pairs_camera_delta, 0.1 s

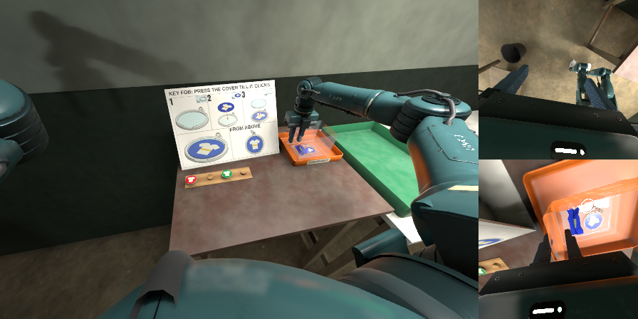R 235 -86 673, 0 73 69, 99 -11 11, 28. L -539 77 161, 0 73 68, 94 -23 25, 110. Base. Head -20 43. Camera 468, 0 -73 -68

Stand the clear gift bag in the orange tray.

R: position x=+0 y=-3 z=-3 | base forward=+0 left=+0 turn_left=+0.0
